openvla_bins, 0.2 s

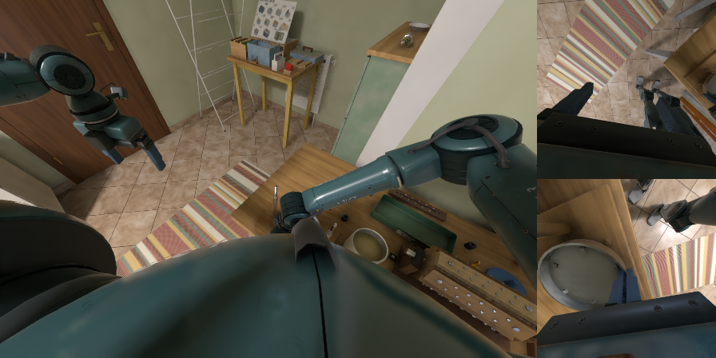R 53 194 568, -3 61 79, -71 55 -45, 3. L -327 -44 450, 0 62 79, 98 15 -12, 110. Base. Camera 628, 0 -62 -79

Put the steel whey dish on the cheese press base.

126 127 130 130 126 130 0 128 128 128 128 128 128 255 128 128 128
